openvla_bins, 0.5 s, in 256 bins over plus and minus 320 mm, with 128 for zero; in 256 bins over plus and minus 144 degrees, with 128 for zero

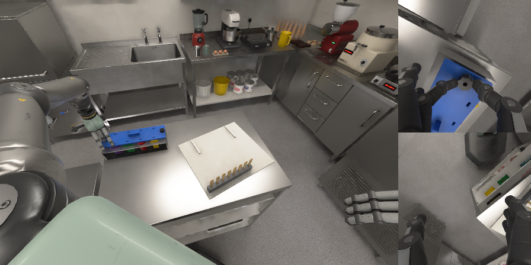R 414 201 340, 0 68 74, -90 -32 29, 126, tips 0 -75 145, 23 74 147, 0 74 147, -23 74 147. L -511 28 847, 1 71 70, -61 -55 57, 22, tips 0 22 145, 23 -78 146, 0 -18 146, -23 -78 145. Base. Head 25 47. Camera 754, 0 -68 -74

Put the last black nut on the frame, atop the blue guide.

128 128 128 128 128 128 255 128 128 128 128 128 128 128 128 128 128 128 128 128 129 128 128 165 168 13 128 128 128 128 128 128 128 128 128 128 128 128 128 128 128 128 128
